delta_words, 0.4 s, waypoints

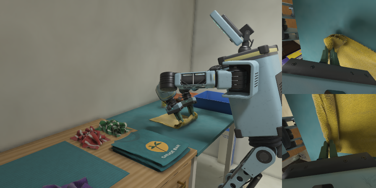R 394 531 1551, 25 86 -45, -68 49 55, 6. L 285 531 1419, 49 86 -14, -69 49 54, 7. Base. Camera 1381, 0 24 97, 100 -2 0

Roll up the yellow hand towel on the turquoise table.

R left 16 down 1 away 12 tipnear 8 tipright 10 close 2 L left 16 down 1 away 12 tipnear 8 tipright 10 open 1 B500500500
